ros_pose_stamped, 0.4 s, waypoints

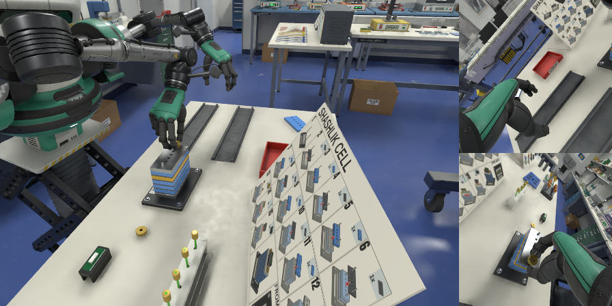R 416 24 122, 0 0 -100, 4 -100 0, 25, tips 15 26 124, 23 67 126, 7 66 126, -10 40 66, -21 39 59. L 413 323 183, 1 -1 -100, -98 20 -1, 77, tips 15 -1 124, 24 -93 126, 6 -93 125, -10 -40 66, -21 -39 60. Base. Camera 777 -516 496, -30 78 -54, 93 36 0
right_pose: {position: {x: 0.4156, y: 0.0239, z: 0.1215}, orientation: {x: 1.000, y: 0.021, z: -0.001, w: 0.002}}
right_gripper: {position: 0.0252}
right_thumb: {thumb_x: 0.0150, thumb_y: 0.0263, thumb_z: 0.1243}
right_index: {index_x: 0.0233, index_y: 0.0666, index_z: 0.1257}
right_middle: {middle_x: 0.0065, middle_y: 0.0665, middle_z: 0.1257}
right_ring: {ring_x: -0.0098, ring_y: 0.0399, ring_z: 0.0661}
right_little: {little_x: -0.0211, little_y: 0.0391, little_z: 0.0594}
left_pose: {position: {x: 0.4134, y: 0.3227, z: 0.1833}, orientation: {x: 0.631, y: -0.776, z: 0.006, w: 0.000}}
left_gripper: {position: 0.0768}
left_thumb: {thumb_x: 0.0152, thumb_y: -0.0010, thumb_z: 0.1242}
left_index: {index_x: 0.0238, index_y: -0.0930, index_z: 0.1256}
left_middle: {middle_x: 0.0058, middle_y: -0.0926, middle_z: 0.1253}
left_ring: {ring_x: -0.0098, ring_y: -0.0398, ring_z: 0.0663}
left_little: {little_x: -0.0215, little_y: -0.0393, little_z: 0.0599}
base: {forward: 0.0000, left: 0.0000, turn_left: 0.000}

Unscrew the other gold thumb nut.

right_pose: {position: {x: 0.4164, y: 0.0236, z: 0.1217}, orientation: {x: 0.999, y: 0.047, z: -0.001, w: 0.002}}
right_gripper: {position: 0.0045}
right_thumb: {thumb_x: 0.0149, thumb_y: 0.0294, thumb_z: 0.1243}
right_index: {index_x: 0.0235, index_y: 0.0619, index_z: 0.1249}
right_middle: {middle_x: 0.0067, middle_y: 0.0619, middle_z: 0.1250}
right_ring: {ring_x: -0.0098, ring_y: 0.0398, ring_z: 0.0660}
right_little: {little_x: -0.0216, little_y: 0.0391, little_z: 0.0596}
left_pose: {position: {x: 0.4137, y: 0.3222, z: 0.1830}, orientation: {x: 0.635, y: -0.773, z: 0.006, w: 0.000}}
left_gripper: {position: 0.0771}
left_thumb: {thumb_x: 0.0153, thumb_y: -0.0009, thumb_z: 0.1242}
left_middle: {middle_x: 0.0058, middle_y: -0.0924, middle_z: 0.1253}
left_ring: {ring_x: -0.0100, ring_y: -0.0400, ring_z: 0.0658}
left_little: {little_x: -0.0206, little_y: -0.0391, little_z: 0.0594}
base: {forward: -0.0003, left: -0.0004, turn_left: -0.001}
